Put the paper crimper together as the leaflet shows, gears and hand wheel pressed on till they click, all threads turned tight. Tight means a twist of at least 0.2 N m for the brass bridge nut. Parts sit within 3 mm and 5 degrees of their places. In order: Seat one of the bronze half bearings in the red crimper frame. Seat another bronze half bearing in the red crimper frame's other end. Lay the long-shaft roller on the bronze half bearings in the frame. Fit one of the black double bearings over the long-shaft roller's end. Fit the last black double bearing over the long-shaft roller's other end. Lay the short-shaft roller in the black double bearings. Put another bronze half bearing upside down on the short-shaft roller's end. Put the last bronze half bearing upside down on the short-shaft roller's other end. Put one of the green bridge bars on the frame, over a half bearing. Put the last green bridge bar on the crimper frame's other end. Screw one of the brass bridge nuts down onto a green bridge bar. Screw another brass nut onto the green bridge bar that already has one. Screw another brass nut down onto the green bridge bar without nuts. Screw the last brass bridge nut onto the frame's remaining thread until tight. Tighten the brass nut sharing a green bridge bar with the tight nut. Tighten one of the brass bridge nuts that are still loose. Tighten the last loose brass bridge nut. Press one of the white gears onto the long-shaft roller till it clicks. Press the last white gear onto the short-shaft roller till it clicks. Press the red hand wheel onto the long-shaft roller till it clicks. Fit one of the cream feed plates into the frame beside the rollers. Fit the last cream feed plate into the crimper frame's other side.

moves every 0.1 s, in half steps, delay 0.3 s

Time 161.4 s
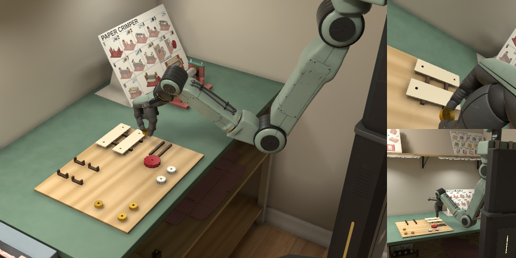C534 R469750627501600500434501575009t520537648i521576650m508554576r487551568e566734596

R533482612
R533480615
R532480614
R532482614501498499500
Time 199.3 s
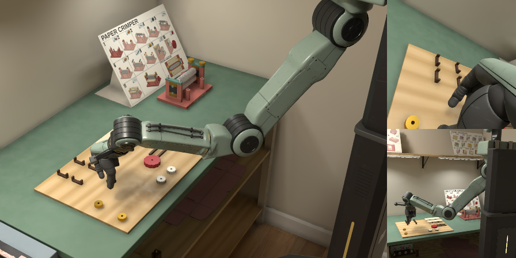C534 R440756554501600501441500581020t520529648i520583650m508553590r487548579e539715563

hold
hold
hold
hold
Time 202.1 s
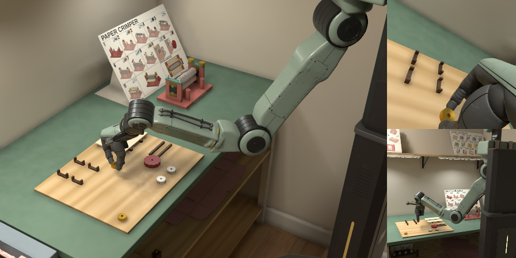C534 R447756587500600500436500577009t520536648i521575650m509553577r487551568e550727580

R533484621501498499500
R533482621
R533482618
R533482618
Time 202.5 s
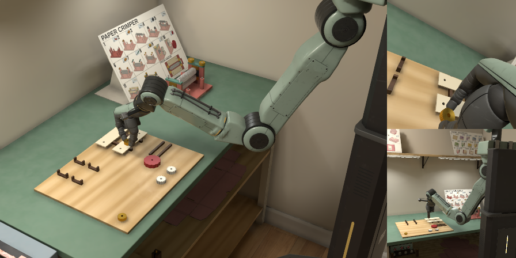C534 R455752614500600500435500576010t520536648i521575650m509554575r487551567e556730591

R533482618
R533482621
R532482619501498499500
R532482619
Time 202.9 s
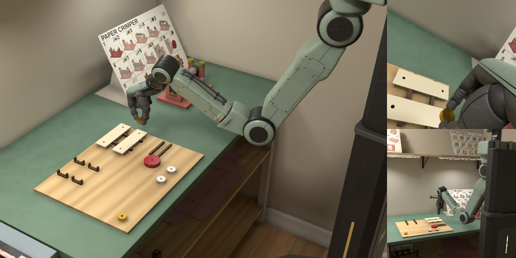C534 R462748641501600500435501576010t520536648i521575650m509554575r487551567e558730600

R533482618
R533482618
R535482619
R533480621
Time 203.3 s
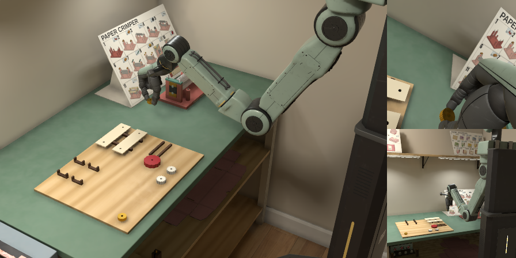C534 R468745664501600500434501575010t520536648i521575650m509554575r487551567e558729609

R533482618500498500500
R529484608
R525486592
R517500564
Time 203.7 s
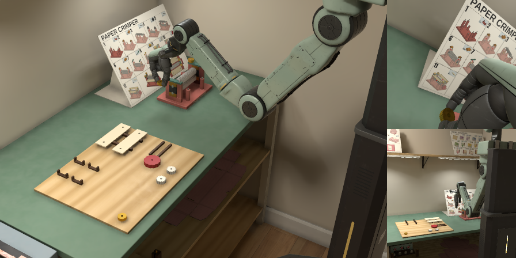C534 R477740694502600499433502575010t520536648i521575650m509554575r487551567e557723626

R511514537
R504512513
R501504501
hold
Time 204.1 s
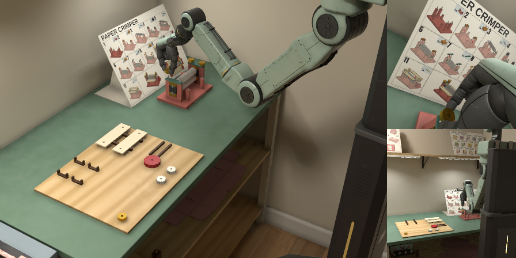C534 R481740709502600499433502574010t520536648i521575650m509554575r487551567e558719634

hold
hold
R499504499
R499508499
R500510500
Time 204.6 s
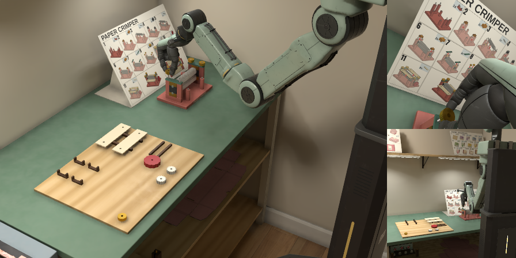C534 R481741710501600500433501575010t520536648i521575650m509554575r487551567e558719634

R500508500
R500506500
hold
hold
